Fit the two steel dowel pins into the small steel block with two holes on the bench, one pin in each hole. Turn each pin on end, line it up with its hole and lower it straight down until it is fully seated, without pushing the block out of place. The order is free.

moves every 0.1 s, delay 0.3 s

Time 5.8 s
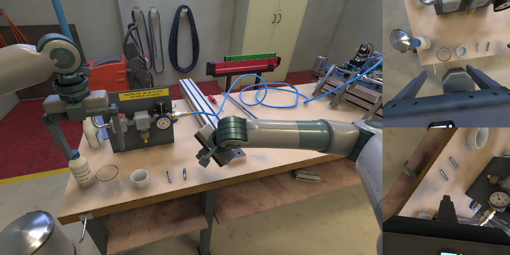C535 R508626381472580553435444552000e611574338 L434592349500600500596500528128e373541292

R483510489506490487500
R480512488511483478500
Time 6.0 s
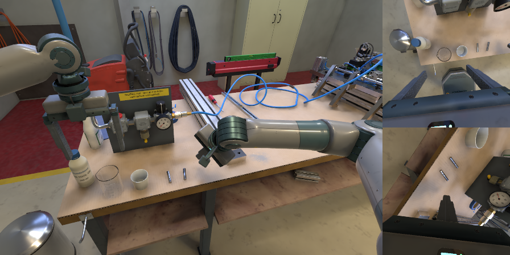C535 R508626381473580553435444551011e611574339 L434592349500600500596500528128e373541292

R479516487515476470500
R478518487516473466500
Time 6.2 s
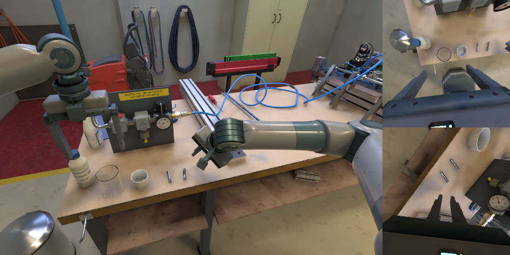C534 R505628380474581553430446547026e607575341 L434592349500600500596500528128e373541292

R480521488516473465500
R483520490515475467500
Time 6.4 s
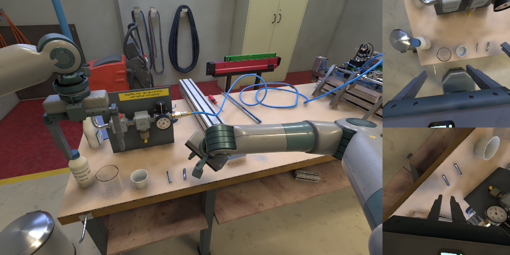C535 R502630378480580557417455533026e600574344 L434592349500600500596500528128e373541292

R488519492513479472500
R491517494510483478500
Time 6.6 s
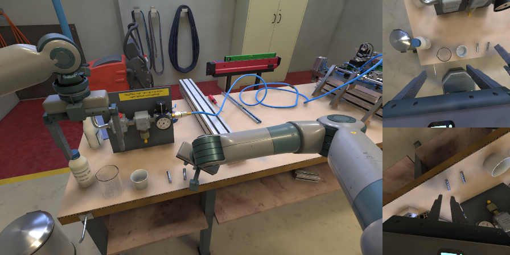C535 R498634376486577562405471515026e591574348 L434592349500600500596500528128e373541292

R495516496507489487500
R497514497
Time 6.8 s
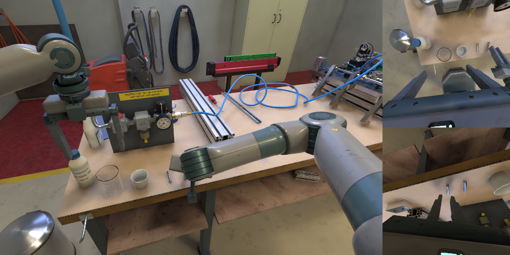C535 R496637374491574567401488500026e583574350 L434592349500600500596500528128e373541292

R500510498501498498500
hold
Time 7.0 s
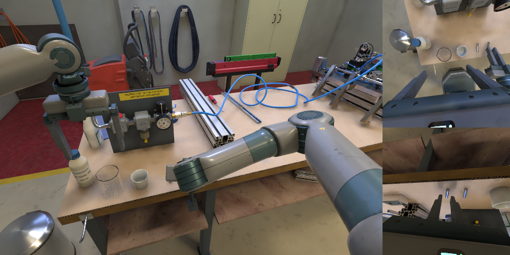C535 R495640374493571570400498492026e579574351 L434592349500600500596500528128e373541292

R500501499
hold
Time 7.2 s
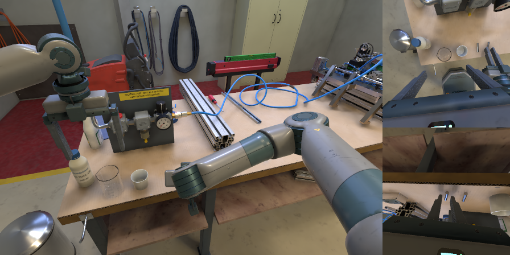C535 R495643373493570571400500490026e578576350 L434592349500600500596500528128e373541292

hold
R500502499500500500497
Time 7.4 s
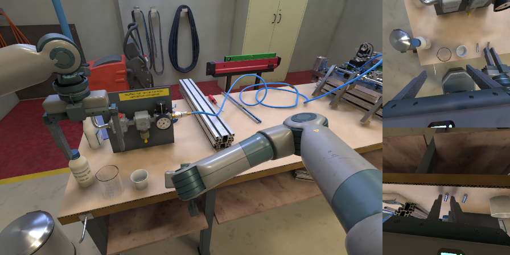C535 R495643373493571570401500490026e578576350 L434592349500600500596500528128e373541292

R500504499
R500503499500500500496
R500501499
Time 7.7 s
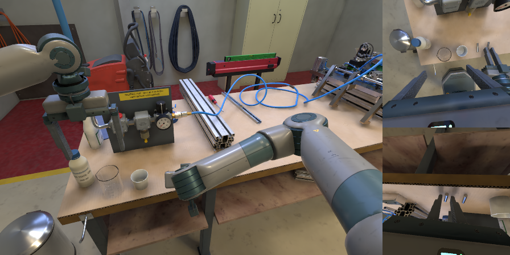C535 R495643373493571570401500490023e578576350 L434592349500600500596500528128e373541292

hold
R500499499500500500481
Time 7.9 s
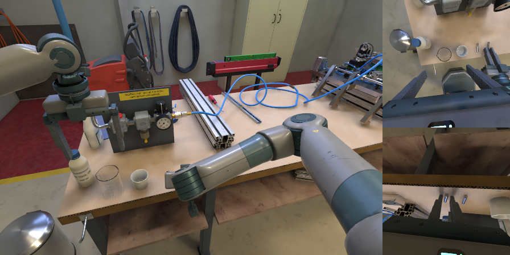C535 R495644373493571570401500490019e578576350 L434592349500600500596500528128e373541292

hold
hold
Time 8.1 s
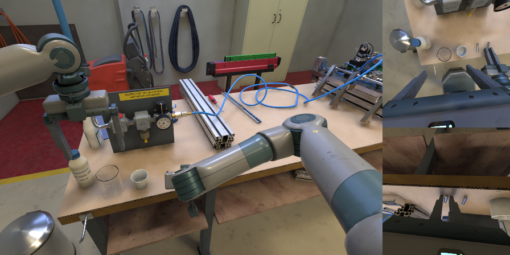C535 R495644373493571570401500490019e578577350 L434592349500600500596500528128e373541292

hold
R501498499500501501500
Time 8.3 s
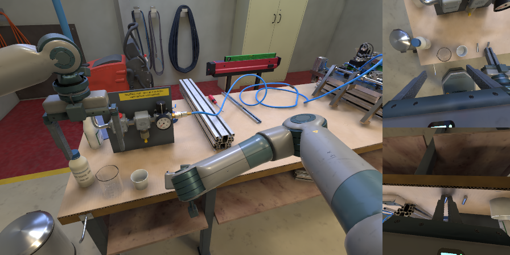C535 R494644373493571570401500490011e578577350 L434592349500600500596500528128e373541292

R502491500499502502500
R503482500498505504500
R507475502495513511500
R512472505492522518500
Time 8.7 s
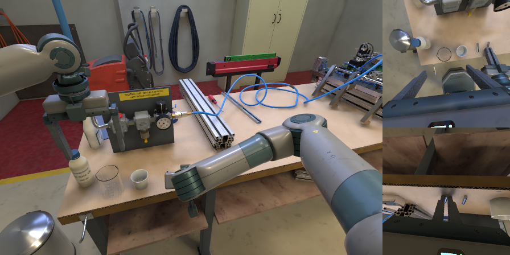C535 R495644373493571570400499491011e578576350 L434592349500600500596500528128e373541292

R519472508488531525500e529496494
R524472511486535530500e536498490
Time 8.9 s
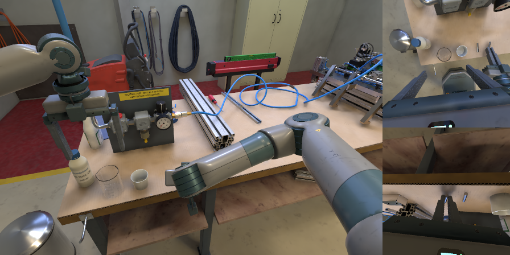C535 R495640374493572569400495496011e580575350 L434592349500600500596500528128e373541292

R528474512486538532500e543501487
R531477514486539533500e545502484
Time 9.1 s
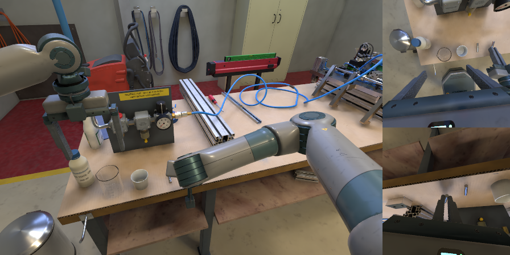C535 R498635375495576565403482513011e584574350 L434592349500600500596500528128e373541292

R533481514485539533500e545504481
R534483515485539533500
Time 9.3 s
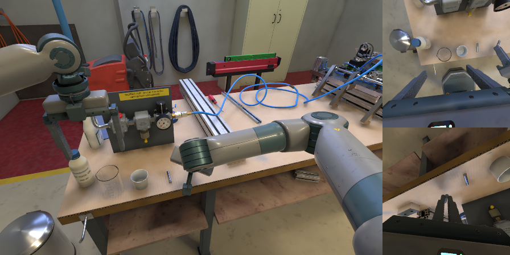C535 R502631377494580559413467536011e591574348 L434592349500600500596500528128e373541292

R534487515485538533500
R535489515486538533500
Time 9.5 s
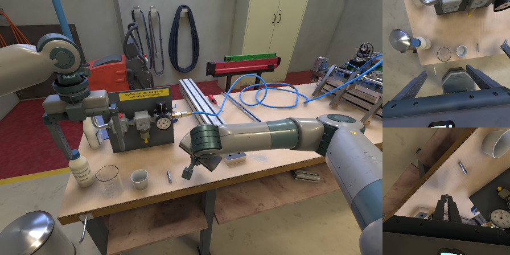C535 R508628380491584554431456558011e598574345 L434592349500600500596500528128e373541292

R535491515486538532500
R535493516485539532500
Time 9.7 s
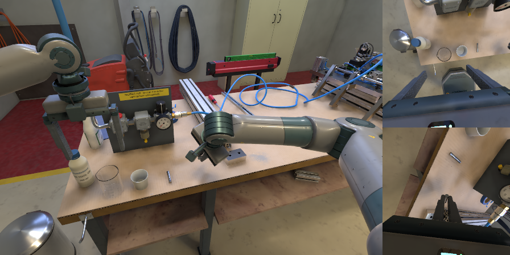C535 R513625382486587548456451575011e607575341 L434592349500600500596500528128e373541292

R534495516485539533500
R533497516485539533500
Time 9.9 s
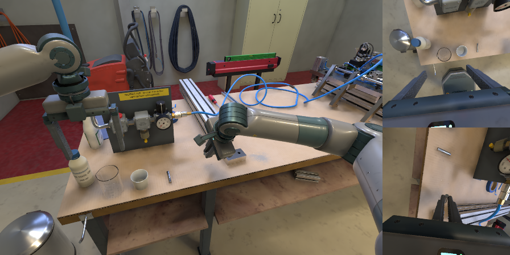C535 R519624385480587544483452586011e615577336 L434592349500600500596500528128e373541292

R533499516486539533500
R532500516486538532500
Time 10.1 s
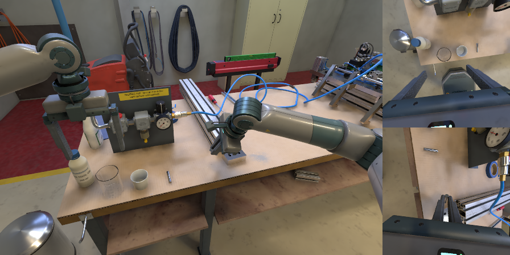C535 R525623388473587541512461591011e622578331 L434592349500600500596500528128e373541292

R530503515487535530500
R526504513488531527500e524501474
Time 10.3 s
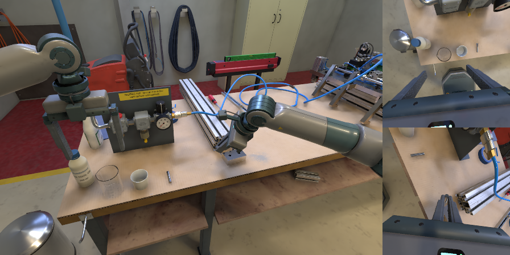C535 R530623391466585541539474588011e628579325 L434592349500600500596500528128e372541292

R521505511491525521500
R516505508493519515500
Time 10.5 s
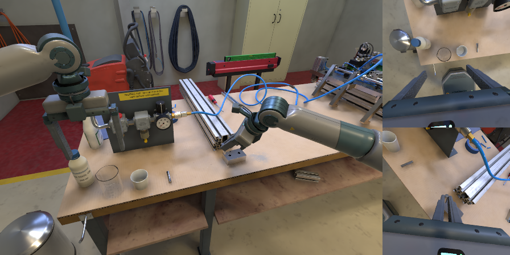C535 R536624394460582541561490579011e633580320 L434592349500600500596500528128e372541292

R510504505496511509500
R505501502
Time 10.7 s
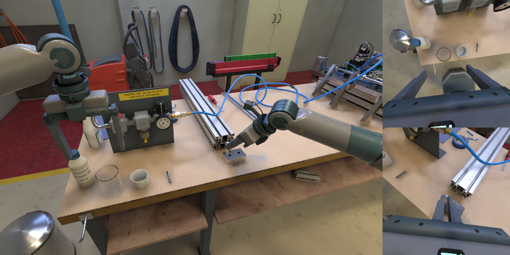C535 R540625396455578543573504568011e637580316 L434592349500600500596500528128e372541292

hold
hold
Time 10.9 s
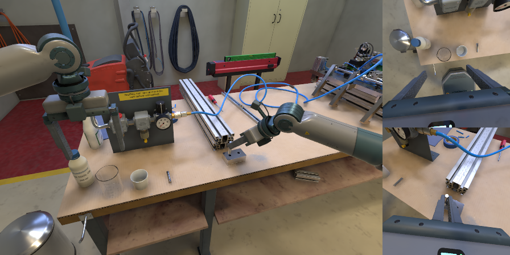C534 R542626397454577544578512561011e639580314 L434592349500600500596500528128e372541292

hold
hold
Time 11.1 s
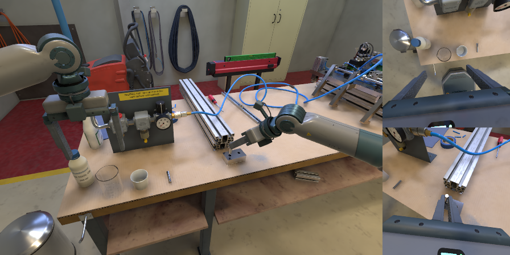C535 R542626398453576545579513560011e639580313 L434592349500600500596500528128e372541292

hold
hold
R498498498
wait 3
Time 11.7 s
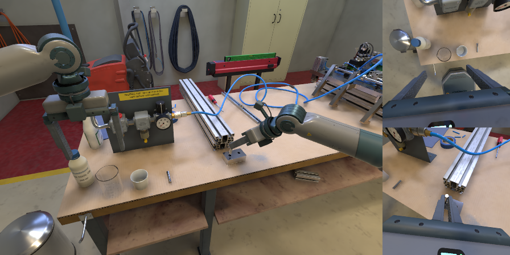C535 R543626398454576545579513560011e639580313 L434592349500600500596500528128e372541292

hold
R499502499
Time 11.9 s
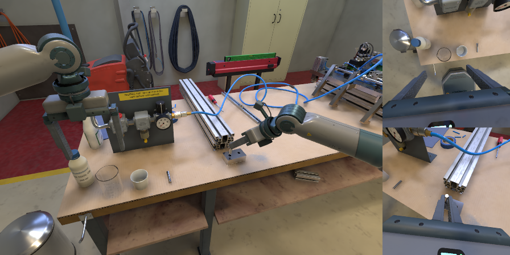C534 R542626397454576545579513560011e639580313 L434592349500600500596500528128e372541292

R499506499500500499500
R499508499
R500507499
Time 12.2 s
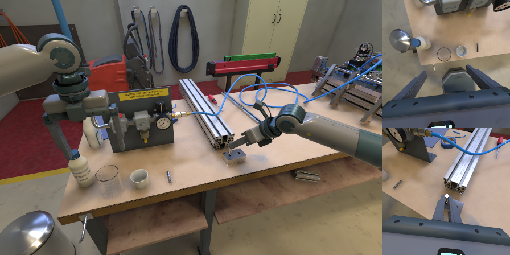C534 R542626397453576545579513560011e639580313 L434592349500600500596500528128e372541292

R500505500
R500504500
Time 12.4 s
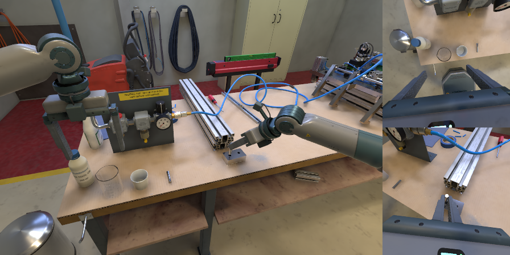C534 R542628397454577545579512560011e639581313 L434592349500600500596500528128e372541292

R499502501
R499502500
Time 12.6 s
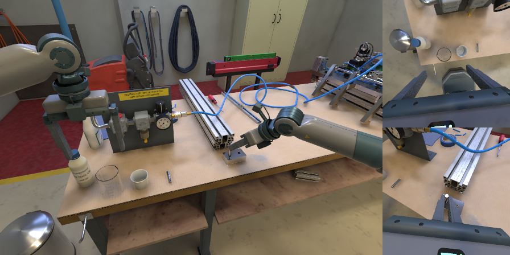C535 R542629398454577545579512560011e639581313 L434592349500600500596500528128e372541292

R500502501
R501502500
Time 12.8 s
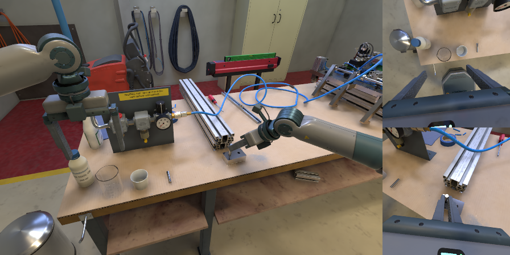C534 R542629398454577545579512560011e639581313 L434592349500600500596500528128e372541292

R501503500
R500503500501500499500
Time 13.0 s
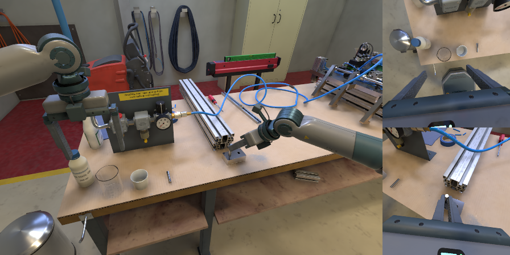C534 R542629398454577545579512560011e639581314 L434592349500600500596500528128e372541292

R499501499503500499500
R499501498505500498500
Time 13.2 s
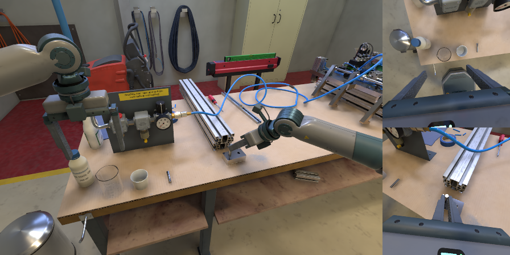C534 R542630398454577545579512560011e639582313 L434592349500600500596500528128e373541292

R499502497507500498500
R499502496508500497500
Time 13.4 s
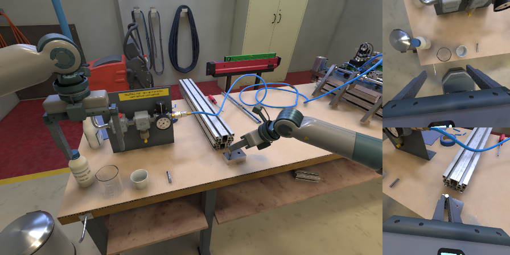C534 R542630398454576545579511561011e639582313 L434592349500600500596500528128e373541292

R499503496508500497500
R499504496507500497500
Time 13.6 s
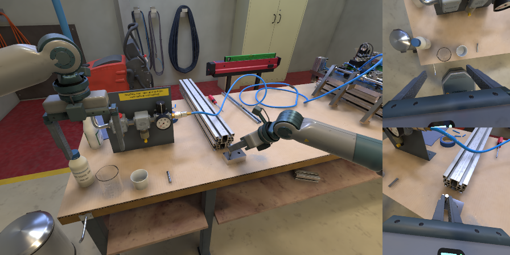C534 R542630398455575549579508561011e639582312 L434592349500600500596500528128e373541292

hold
hold
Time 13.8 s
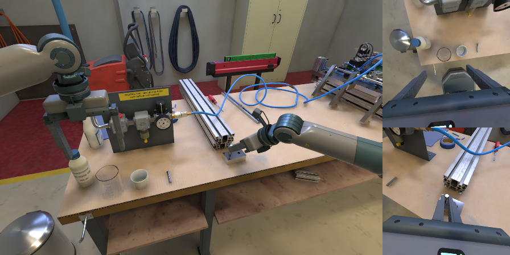C534 R542631398456573553579504561011e640583311 L434592349500600500596500528128e373541292

hold
hold
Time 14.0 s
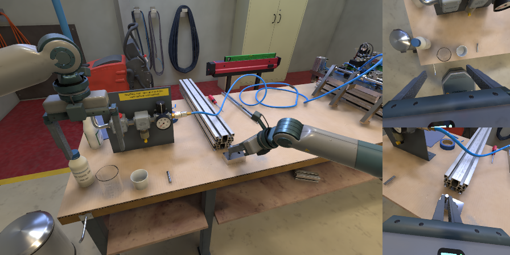C534 R542631397457571555579500561011e640583311 L434592349500600500596500528128e373541292

hold
R499503498
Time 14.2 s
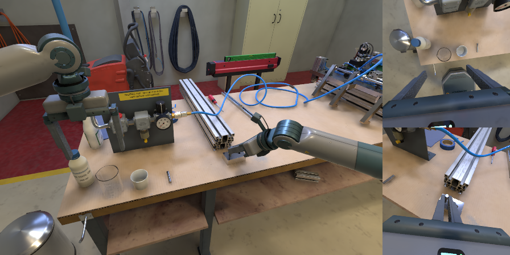C534 R542632397457571555579500561011e640583310 L434592349500600500596500528128e373541292

R499507498
R499511498
R499511499
R500509499
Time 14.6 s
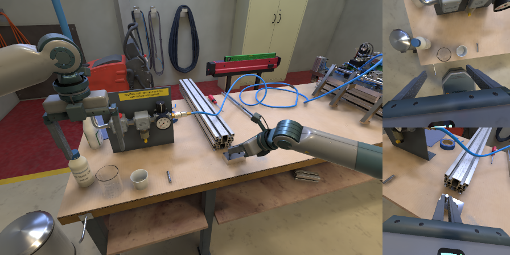C534 R542632397457571555579500561011e640584310 L434592349500600500596500528128e373541292

R500507499
hold
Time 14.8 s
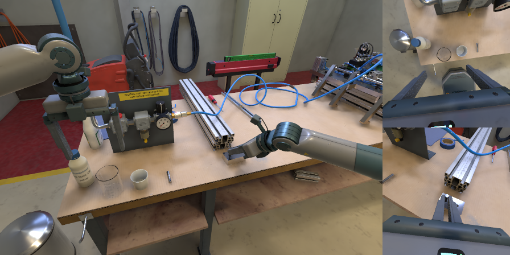C534 R542634397457571555579500561011e640584310 L434592349500600500596500528128e372541292

R499502499
hold
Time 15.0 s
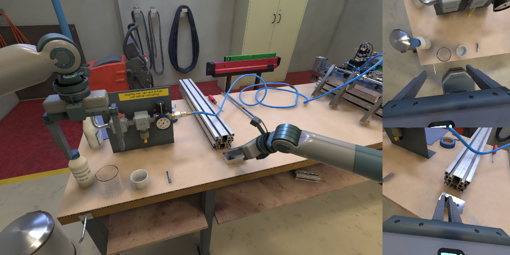C534 R542635397457571555579500561011e640585310 L434592349500600500596500528128e372541292

hold
R499502499500500500515
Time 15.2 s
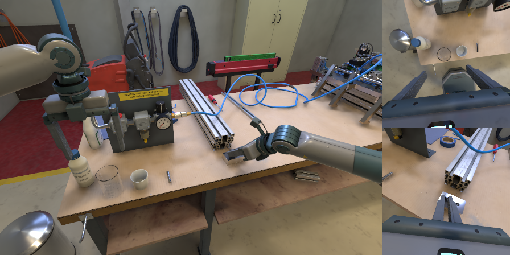C534 R542636397457571555579500561011e640585310 L434592349500600500596500528128e372541293

hold
hold
hold
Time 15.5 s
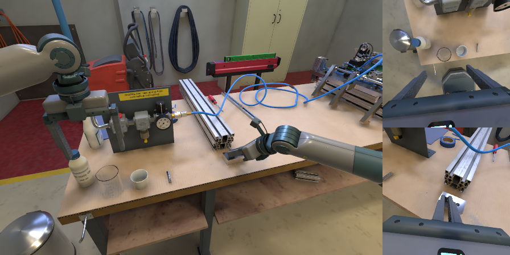C534 R542636397457571556579500561011e640585310 L434592349500600500596500528128e372541293

R500496498
R500490492
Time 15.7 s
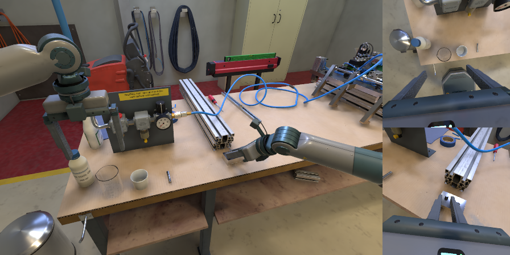C535 R542637397457571555579500561026e640585310 L434592349500600500596500528128e372541292

R499484485501498498500
R492479479505489490500
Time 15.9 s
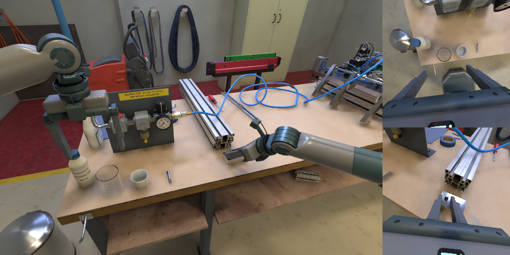C534 R542637397457571555579500561026e640585310 L434592349500600500596500528128e372541292

R484478475509478480500
R475481476513470473500
